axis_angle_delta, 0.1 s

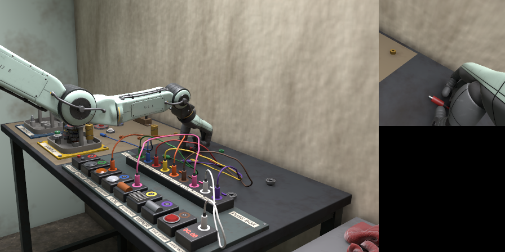R 806 -331 5, 9 17 -98, 88 -48 0, 12, tips 22 34 129, 24 78 131, 8 53 90, -13 49 79. Base. Camera -471 -829 476, 89 36 -27, 38 -93 2

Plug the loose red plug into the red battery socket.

position: 0.1 0.1 -0.7; rotation: -0.62 -0.53 0.57 0.5; gripper: 1.2; thumb: 0.0 -0.1 -0.1; index: 0.0 -0.2 -0.1; middle: 0.0 0.0 -0.1; ring: 0.0 0.0 -0.1
base: 0.0 0.0 0.0
